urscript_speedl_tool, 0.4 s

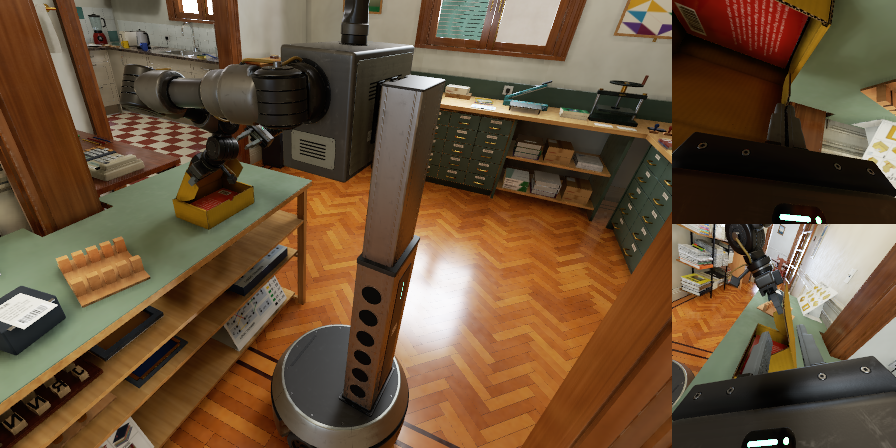R -332 442 1301, -47 10 -88, -73 -60 33, 36. L -456 511 1077, -64 70 32, -40 6 -92, 2. Base. Camera 1479, 3 52 85, 100 -5 0

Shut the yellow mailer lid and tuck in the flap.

speedl(in_tool([-0.002, 0.004, 0.078, -0.07, 0.09, 0.08]), a=5) # right
rq_move(255) # right
speedl(in_tool([0.000, 0.000, 0.000, 0.00, 0.00, 0.00]), a=5) # left
rq_move(255) # left
set_base([0.000, 0.000, 0.000])
